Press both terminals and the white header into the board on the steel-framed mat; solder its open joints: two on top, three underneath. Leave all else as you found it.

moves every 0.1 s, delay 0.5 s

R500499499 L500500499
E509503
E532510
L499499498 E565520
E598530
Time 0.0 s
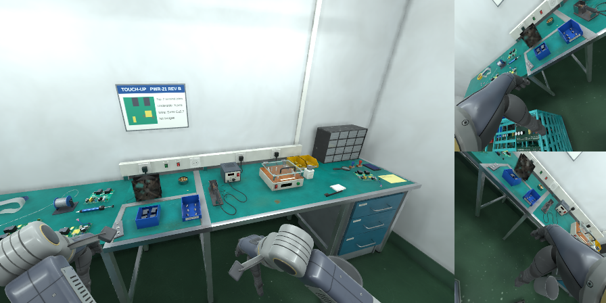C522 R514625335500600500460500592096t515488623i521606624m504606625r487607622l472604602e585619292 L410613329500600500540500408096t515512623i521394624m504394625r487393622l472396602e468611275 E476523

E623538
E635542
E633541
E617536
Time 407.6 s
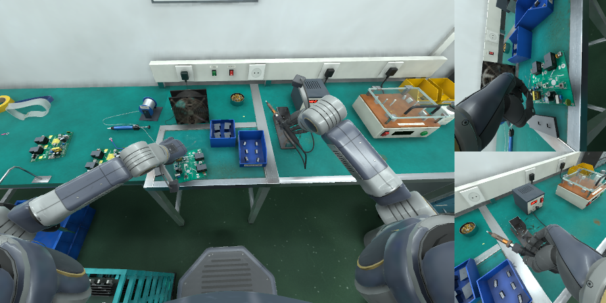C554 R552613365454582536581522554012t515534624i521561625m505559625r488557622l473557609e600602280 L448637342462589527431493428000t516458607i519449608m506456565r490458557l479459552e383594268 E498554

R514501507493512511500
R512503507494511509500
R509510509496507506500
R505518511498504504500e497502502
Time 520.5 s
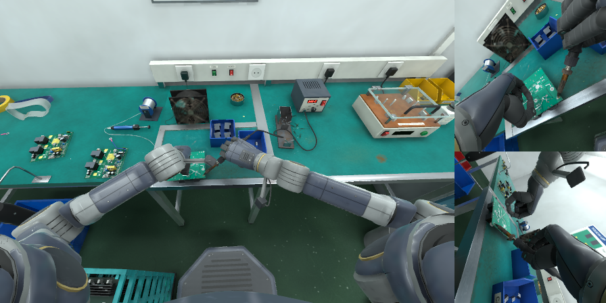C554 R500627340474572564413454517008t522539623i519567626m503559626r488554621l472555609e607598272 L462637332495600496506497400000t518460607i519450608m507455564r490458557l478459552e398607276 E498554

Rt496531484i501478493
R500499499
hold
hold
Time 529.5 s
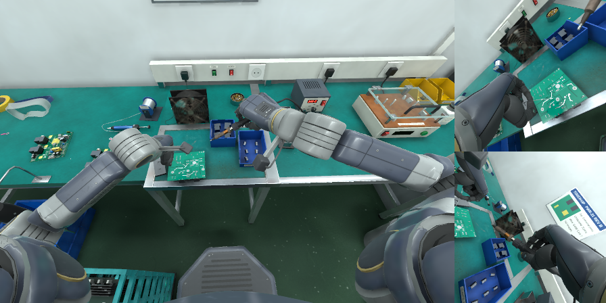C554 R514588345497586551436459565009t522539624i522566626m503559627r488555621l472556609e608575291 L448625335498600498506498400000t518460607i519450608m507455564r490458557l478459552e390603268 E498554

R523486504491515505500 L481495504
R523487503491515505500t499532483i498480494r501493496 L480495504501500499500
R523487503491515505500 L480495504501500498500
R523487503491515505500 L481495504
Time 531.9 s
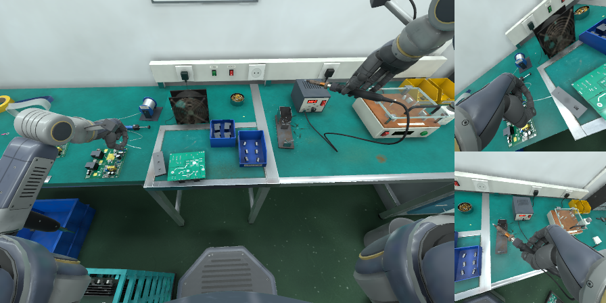C554 R583572354467594496557523579008t523539623i521567626m503559626r489554621l472556609e619557276 L412617345509600500504500400000t518460607i519450608m507455564r490458557l478459552e381596251 E498554

hold
R499499499
hold
hold
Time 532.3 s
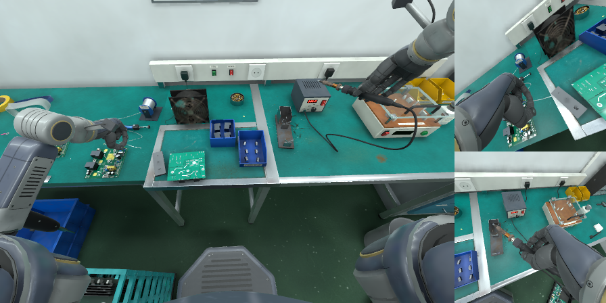C554 R589574354461592497562529573008t523539623i521567626m503559626r489554621l472556609e620560274 L412617345509600500504500400000t518460607i519450608m507455564r490458557l478459552e380596251 E498554

hold
hold
hold
R499499499
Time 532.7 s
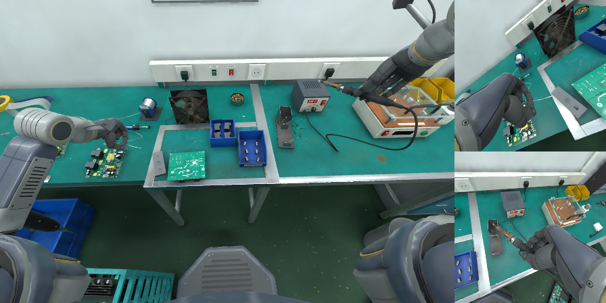C554 R589574354461592497562529573008t523539623i521567626m503559626r489554621l472556609e620560274 L412617345509600500504500400000t518460607i519450608m507455564r490458557l478459552e380596251 E498554

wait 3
R500509500500502502500t496531484
R501521503500505504500
R503533505500508506500e500522494
R504540507501510508500e499527492
R503543507501511509500e497531492
R503544507501512508500e495531493
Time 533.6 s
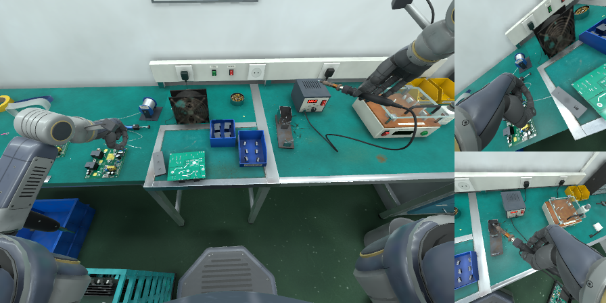C554 R589575354461592497562529573008t522539623i521567626m503559626r489554621l472556609e620560274 L412617345509600500504500400000t518460607i519450608m507455564r490458557l478459552e381596251 E498554

R503544507501512508500e494530493
R502544507500511508500e492530494
R501543507500511508500e491528495
R498541508501511508500e490525496
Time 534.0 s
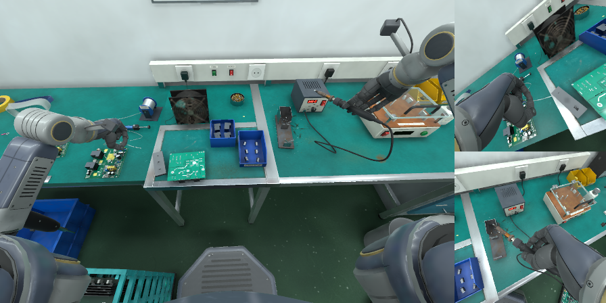C554 R590593358450587504568537563008t522539623i521567626m503559626r489555621l472556609e619573271 L412617345509600500504500400000t518460607i519450608m507455564r490458557l478459552e380596251 E498554

R492534509501512507500
R483524511501512505500
R476514512501510504500
R472507512500509503500
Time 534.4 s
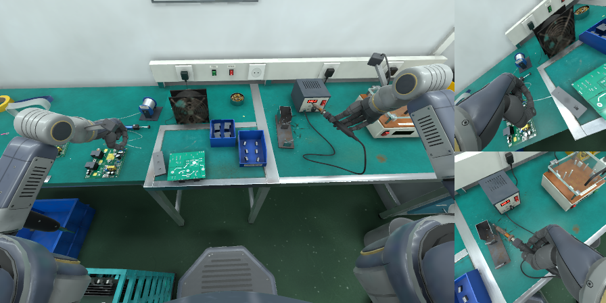C554 R591612362441580514573545551008t522539623i521567626m503559626r489555621l472556609e616586268 L412617345509600500504500400000t518460607i519450608m507455564r490458557l478459552e380596251 E498554

R471503511500509502500
R471502511501508502500e492501517
R472501511501508502500
R473501510500508502500
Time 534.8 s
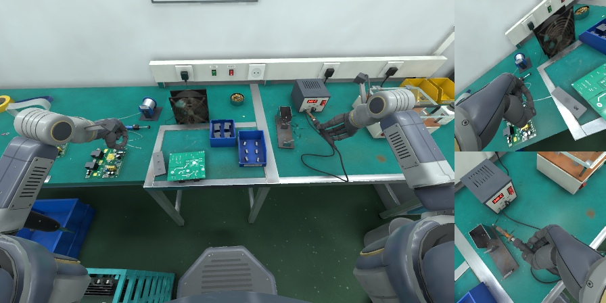C554 R585623367438574524576551540008t522539623i521567626m503559626r489555621l472556609e612593268 L412617345508600500504500400000t518460607i519450608m507455564r490458557l478459552e380596251 E498554

R477501508500506502500
R482501506500504501500
R487501502500503500500
R490501500
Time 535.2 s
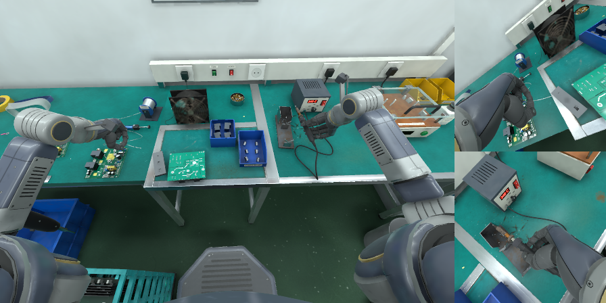C554 R572625373439572533579554529008t522539623i521567626m503559626r489555621l472556609e607595277 L412617345509600500504500400000t518460607i519450608m507455564r490458557l478459552e381596251 E498554

R494501499
hold
hold
hold
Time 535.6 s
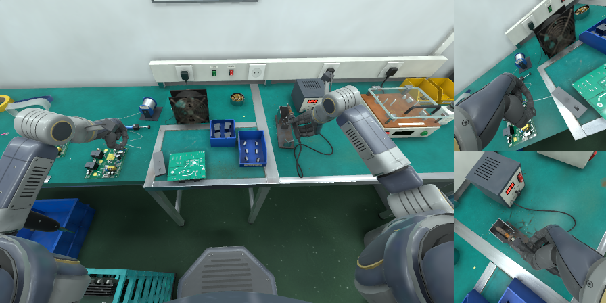C554 R564626376440571537580555524008t522539623i521567626m503559626r489555621l472556609e604596281 L412617345509600500504500400000t518460607i519450608m507455564r490458557l478459552e381596251 E498554

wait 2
R501506499501501501500
R501512500502502501500e499506494
R501513500502502501500
R501511499
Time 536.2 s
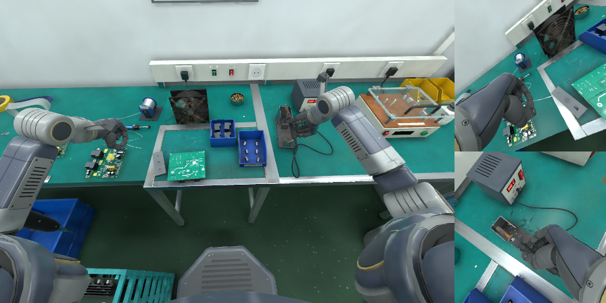C554 R562626376440571538580555523008t522539623i521567626m503559626r489555621l472556609e603597282 L412617345509600500504500400000t518460607i519450608m507455564r490458557l478459552e381596251 E498554

R500511499
R500510499
R499511499
R500509499t496524489i500484495m501493497r500496498
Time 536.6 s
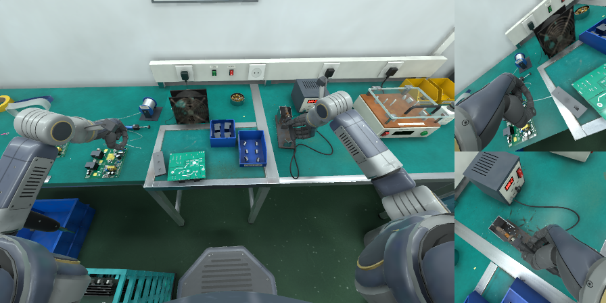C554 R562631377440569540580556523008t522539623i521567626m503559626r489555621l472556609e603599280 L412617345509600500504500400000t518460607i519450608m507455564r490458557l478459552e381596251 E498554

R500504499t498509497i500494499m500498499r500499499l500499500
R500501499t500499500i500501500m500501500r500501500l502500500
Rt500498500i500502500m500502500r500502500l502502500
Rt500498500i500503500m500503500r500503500l501504500
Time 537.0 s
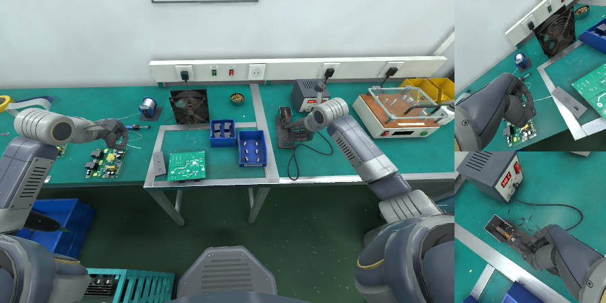C554 R562635377440569541580556523008t522539623i521567626m503559626r489555621l474556609e602601279 L412617345509600500504500400000t518460607i519450608m507455564r490458557l478459552e381596251 E498554

Rt499497500i500504500m500504500r500504500l500505500
Rt496485500i500511499m500511499r500514501l499513500
Rt495484500i500509499m501512499r500515501l498518500
Rt495487500i500503499r499512500
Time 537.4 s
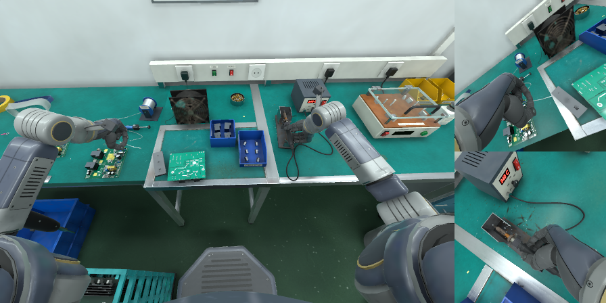C554 R562637377440569541580556522013t523537624i521568626m503561627r488556621l474556609e601602279 L412617345509600500504500400000t518460607i519450608m507455564r490458557l478459552e381596251 E498554

Rt496495500i500497499r499506500
Rt497498500i500496500
hold
hold
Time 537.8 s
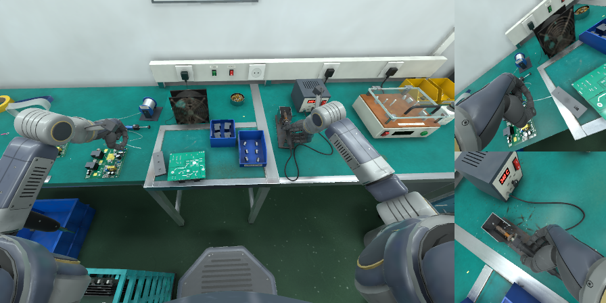C554 R562637377440569541580556522034t519525624i521578626m503571626r488569622l474569609e601602279 L412617345509600500504500400000t518460607i519450608m507455564r490458557l478459552e381596251 E498554

hold
hold
hold
hold
hold
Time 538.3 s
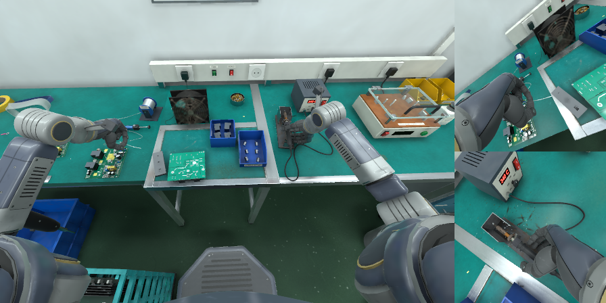C554 R562637377440569541580556522040t515519624i521574625m504575626r487574622l473577609e601602279 L412617345509600500504500400000t518460607i519450608m507455564r490458557l478459552e381596251 E498554

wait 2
R501498498
R505494495
R510488493
R513484491e509494493
R514483490e510493493
R512485491e508495493
R509489493e505496495
R505494496
hold
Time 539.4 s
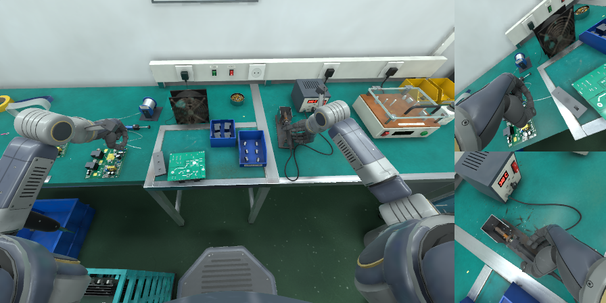C554 R565633375440569541580556522040t515519624i521574625m504575626r487574622l473577609e603601276 L412617345509600500504500400000t518460607i519450608m507455564r490458557l478459552e381596251 E498554

hold
hold
hold
hold
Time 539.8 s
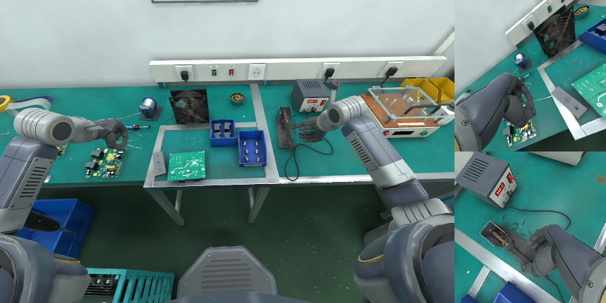C554 R569628372440569541580556523040t515519624i521574625m504575626r487574622l473577609e606599274 L412617345509600500504500400000t518460607i519450608m507455564r490458557l478459552e381596251 E498554

R501499500
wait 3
Rt504502501i500504500
Rt529516498i501519499m500512502r500505501l500501500
Rt548537486i503541492m500534502r498525501l497509499
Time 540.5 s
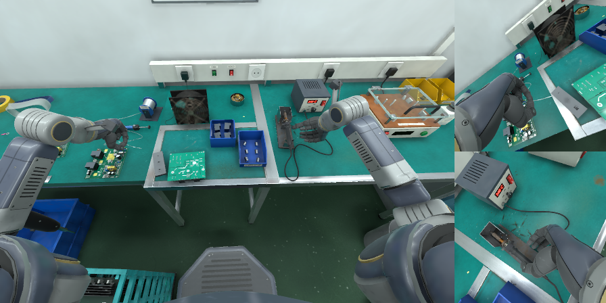C554 R570628372440569541580556522040t515519624i521574625m504575626r487574622l473577609e606599274 L412617345509600500504500400000t518460607i519450608m507455564r490458557l478459552e381596251 E498554

Rt547556468i505556478m500558491r497545494l493523494
Rt519563457i504546475m501558479r496556480l490533487
Rt493550463i502523484m501537481r497543477l491533480
Rt485528479i501509492m501515489l495519486
Rt491509495i499499501m500502498
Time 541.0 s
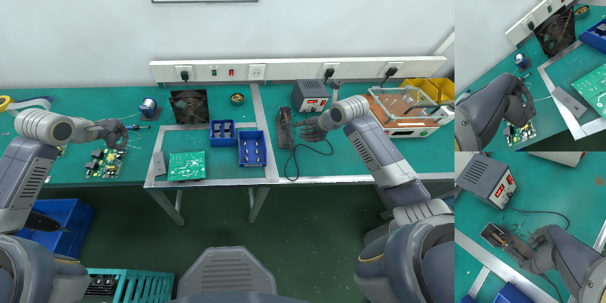C554 R570628372440569541580556523042t534527625i522587625m504582627r487578623l473577609e606599274 L412617345509600500504500400000t518460607i519450608m507455564r490458557l478459552e381596251 E498554

Rt498494505i494478517m499478513r500495504l499500500
Rt494479512i490446528m499432514r502455520l501483510
Rt482466511i493421520m501405481r505411503l510441510
Rt467458501i498432506m503426453r507412464l516425480
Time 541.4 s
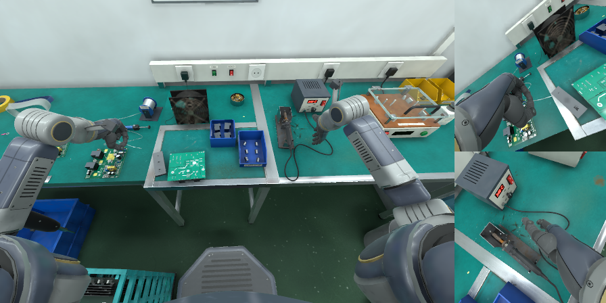C554 R570628372440569541580556522029t561600577i526640601m504647609r483642601l461617591e606599274 L412617345509600500504500400000t518460607i519450608m507455564r490458557l478459552e381596251 E498554

Rt464457496i501459497m502467455r506448447l512445460
Rt467456495i501482496l509480465
Rt472459492i500492498m500499494
Rt474460491i499493498r500499497l501500495
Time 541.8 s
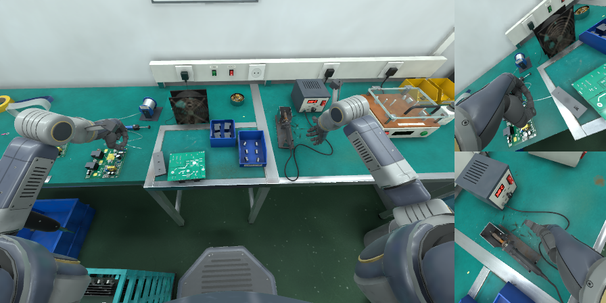C554 R570628372440569541580556523000t558589585i516589628m504576621r484593620l465594602e606599274 L412617345509600500504500400000t518460607i519450608m507455564r490458557l478459552e381596251 E498554

R502495497t473458490i499494498m500500498l500500496
R507486494t486457485m500500499r500500499
R513477492502499498500t488467494i498497499
R518472492504496494500i497504501
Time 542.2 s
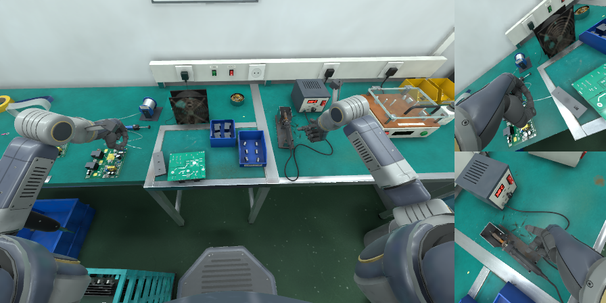C554 R570628372440569541580556522000t551587591i516556627m506544576r490541568l477539564e606599274 L412617345509600500504500400000t518460607i519450608m507455564r490458557l478459552e381596251 E498554

R519476495505493491500t497496499i499498499e512486493
R514488501506491488500t498498499
R510498504507490487500t498499500
R510501505508490487500i499499500
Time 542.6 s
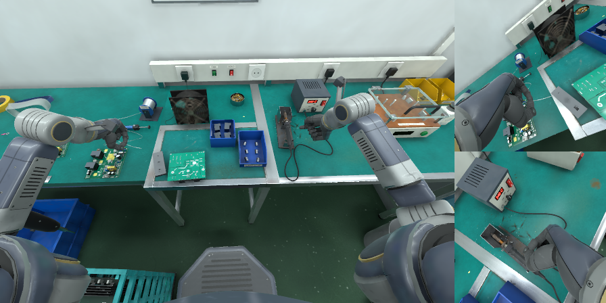C554 R573623370441569541581554524000t527548582i517551625m506544574r490540566l477539560e608597273 L412617345509600500504500400000t518460607i519450608m507455564r490458557l478459552e381596251 E498554

R510501505508490486500
R509501505508490486500i500499500
R509501504508490487500t499500500e504499491
R509501504508490487500e504498491
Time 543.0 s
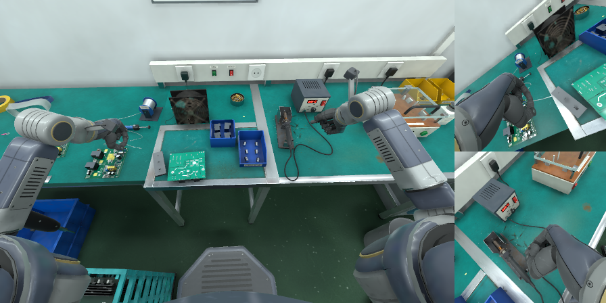C554 R580617370448575540584538538000t523544580i517549624m506544574r490540566l478539560e611594270 L412617345509600500504500400000t518460607i519450608m507455564r490458557l478459552e381596251 E498554

R510501505508490486500e503499491
R509502505508490486500
R510502504508491487500
R509501504508490487500
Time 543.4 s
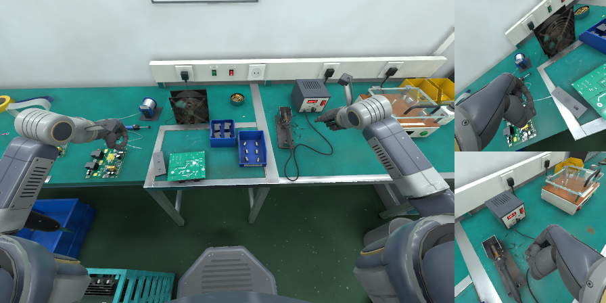C554 R584618372457580542583518552000t522544580i517549625m506544574r490540566l478539560e612594267 L412617345509600500504500400000t518460607i519450608m507455564r490458557l478459552e381596251 E498554

R509501504507490486500
R510502504508490486500
R509502504508490487500e502499491
R510502504508491487500e503497493
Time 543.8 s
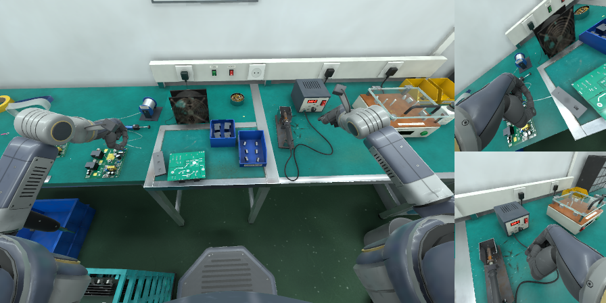C554 R589619375468583546574491567000t521544580i517548625m506544574r490540566l478539560e613594261 L412617345509600500504500400000t518460607i519450608m507455564r490458557l478459552e381596251 E498554

R510501505508490486500e502498494
R509502504508490486500
R509502504508490487500
R510502504507490487500
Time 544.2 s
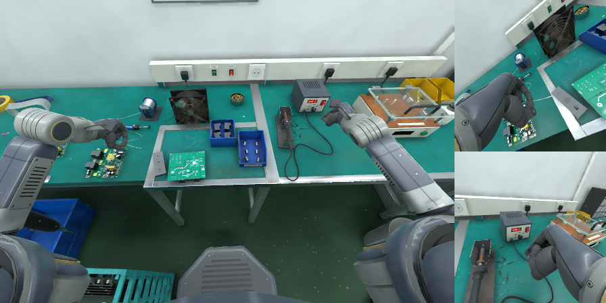C554 R593620377477583550561472574000t521544580i517548625m506544574r490540566l478539560e614594258 L412617345509600500504500400000t518460607i519450608m507455564r490458557l478459552e381596251 E498554

R510502504507490487500
R510501504508490487500
R510502505508490487500
R510503505508490486500
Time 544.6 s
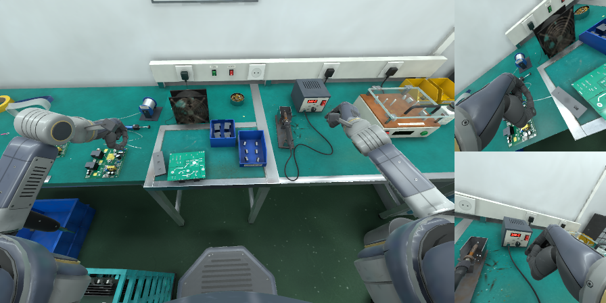C554 R598621380487580558539450578000t521544580i517548625m506544574r490540566l478539560e615594254 L412617345509600500504500400000t518460607i519450608m507455564r490458557l478459552e381596251 E498554

R511506512510492488500
R515512524512494491500
R515517530512496495500
R513518529511498498500
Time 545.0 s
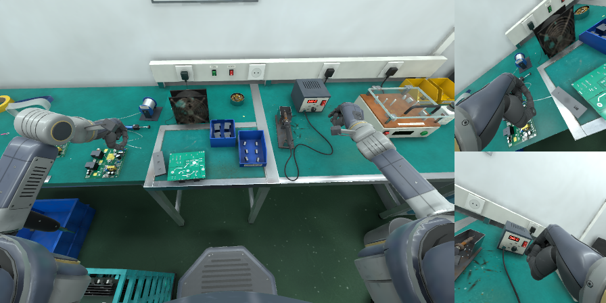C554 R603621383494576565515436575000t521544580i517548625m506544574r490540566l478539560e615593253 L412617345509600500504500400000t518460607i519450608m507455564r490458557l478459552e381596251 E498554

R509515524509500500500
R506510517506501500500
R504505512503501500500
R502502510
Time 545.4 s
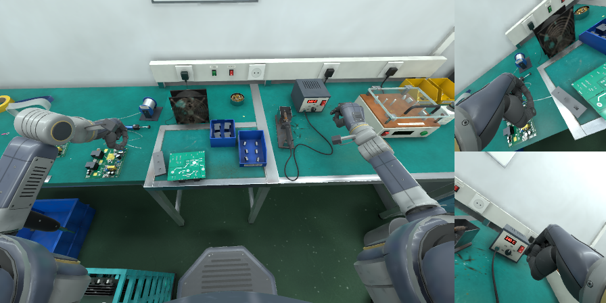C554 R608625391497567575499425567000t521544580i517548625m506544574r490540566l478539560e611599257 L412617345509600500504500400000t518460607i519450608m507455564r490458557l478459552e381596252 E498554

R500500507501500500500
R499500503
hold
hold
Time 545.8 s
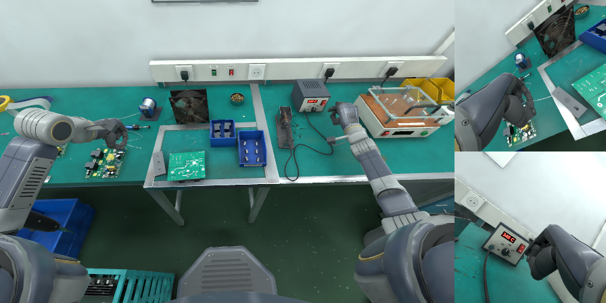C554 R612631401497558582497418558000t521544580i517548625m506544574r490540566l478539560e601606271 L412617345509600500504500400000t518460607i519450608m507455564r490458557l478459552e381596251 E498554

hold
hold
R500502506
R500505512
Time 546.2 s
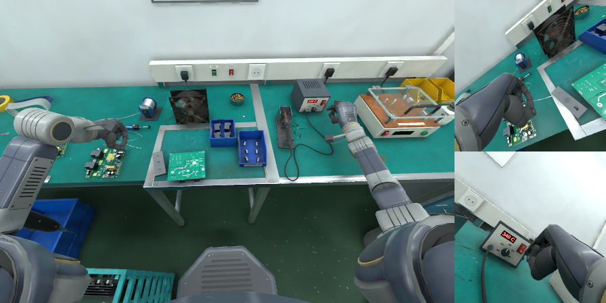C554 R612632404497557582497418557000t521544580i517548625m506544574r490540566l478539560e600606274 L412617345509600500504500400000t518460607i519450608m507455564r490458557l478459552e381596251 E498554

R499506515
R499507515
R499505513
R500502509
R500500507
R500499507
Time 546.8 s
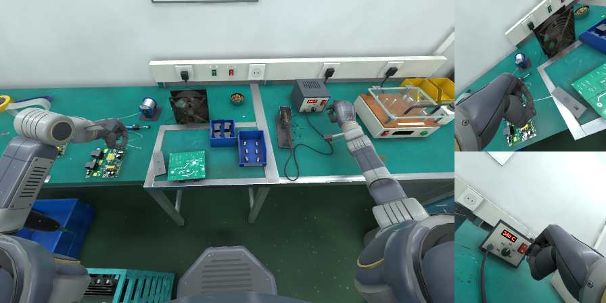C554 R612633407497557582497418557000t521544580i517548625m506544574r490540566l478539560e598604281 L412617345509600500504500400000t518460607i519450608m507455564r490458557l478459552e381596251 E498554

R499499508
R499500507
hold
R498499501i499506502
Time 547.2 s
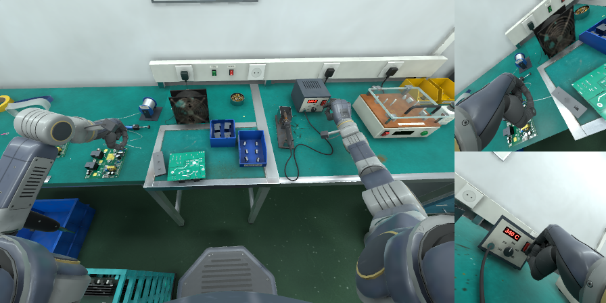C554 R612636413497557582497418557000t521544580i517547624m506544574r490540566l478539560e594601288 L412617345509600500504500400000t518460607i519450608m507455564r490458557l478459552e381596251 E498554

R499499492
R499499484i498510504
R500499480
R500499481i500501500
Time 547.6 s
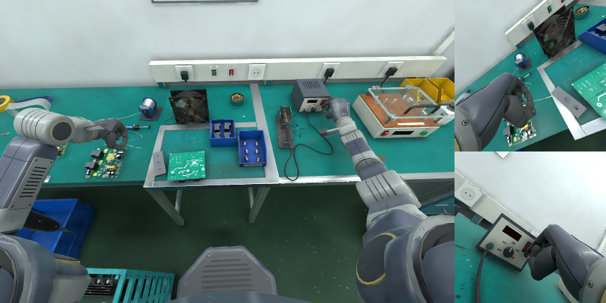C554 R612636416497557582497418557000t521544580i518541622m506544574r490540566l478539560e592599293 L412617345509600500504500400000t518460607i519450608m507455564r490458557l478459552e381596252 E498554

R500498488500500501500
R500499496
Ri500497499 L500500500
hold
